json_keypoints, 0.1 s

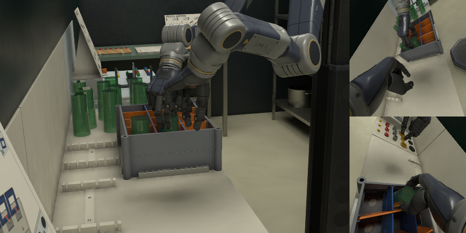R 481 229 133, 1 0 -100, 50 87 0, 43, tips 15 17 124, 24 75 125, 6 76 126, -10 43 56, -22 42 51. L 465 456 192, 0 0 -100, -42 91 0, 5, tips 15 -32 124, 16 -61 125, 6 -43 74, -10 -40 66, -21 -39 60. Base. Camera 653 1382 475, -15 -95 -27, -99 17 -3
{"right": {"points": [479.2, 229.5, 253.5, 465.0, 202.1, 133.3, 496.3, 256.6, 133.6], "thumb": [15.1, 17.5, 124.3], "index": [24.2, 74.7, 125.5], "middle": [6.3, 76.0, 125.5], "ring": [-10.1, 43.0, 55.9], "little": [-22.1, 41.6, 50.7]}, "left": {"points": [464.8, 456.0, 311.9, 459.6, 467.3, 191.9, 470.3, 444.3, 191.9], "thumb": [15.1, -32.0, 123.7], "index": [15.8, -61.4, 125.1], "middle": [6.1, -43.5, 73.9], "ring": [-10.0, -40.4, 65.8], "little": [-21.4, -38.8, 59.6]}, "base": [0.0, 0.0, 0.000]}

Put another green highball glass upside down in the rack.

{"right": {"points": [479.0, 229.3, 252.4, 463.9, 200.4, 132.3, 496.7, 257.5, 132.5], "thumb": [15.1, 15.5, 124.3], "index": [24.2, 76.7, 125.5], "middle": [6.3, 78.0, 125.5], "ring": [-10.2, 43.2, 55.8], "little": [-21.8, 41.6, 50.6]}, "left": {"points": [464.9, 456.2, 311.6, 459.7, 467.3, 191.6, 470.3, 444.5, 191.6], "thumb": [15.1, -31.8, 123.7], "index": [14.9, -60.4, 124.9], "middle": [6.5, -43.5, 73.4], "ring": [-10.0, -40.3, 65.8], "little": [-21.4, -38.9, 59.2]}, "base": [0.1, 0.0, 0.000]}
